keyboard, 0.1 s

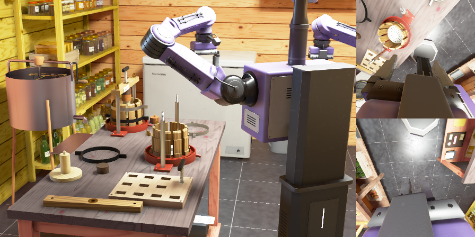R 600 411 2033, 0 100 0, -100 0 6, 27. L 100 372 1888, 0 100 0, 94 0 33, 94. Base. Camera 712, 0 28 96, 100 0 0

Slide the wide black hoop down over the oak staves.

B 21 0 -0.3
